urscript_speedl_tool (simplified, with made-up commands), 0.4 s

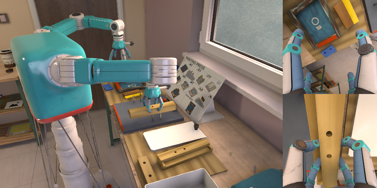R 38 597 942, 0 100 -1, -46 0 -89, 48, tips 0 -30 122, 31 0 123, 0 31 122, -31 0 122. L -157 468 1353, 0 100 0, 55 0 -84, 126, tips 0 73 123, 73 0 123, 0 -73 123, -73 0 123. Base. Camera 703, -2 48 88, 100 3 0

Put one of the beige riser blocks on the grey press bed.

right: speedl(in_tool([0.000, 0.001, 0.076, 0.00, 0.00, 0.00]), a=5)
right: rq_move(187)
right: set_thumb([0.000, 0.000, 0.000])
right: set_index([0.000, 0.000, 0.000])
right: set_middle([0.000, 0.000, 0.000])
right: set_ring([0.000, 0.000, 0.000])
left: speedl(in_tool([0.000, 0.000, 0.000, 0.00, 0.00, 0.00]), a=5)
left: rq_move(0)
left: set_thumb([0.000, 0.000, 0.000])
left: set_index([0.000, 0.000, 0.000])
left: set_middle([0.000, 0.000, 0.000])
left: set_ring([0.000, 0.000, 0.000])
set_base([0.000, 0.000, 0.000])
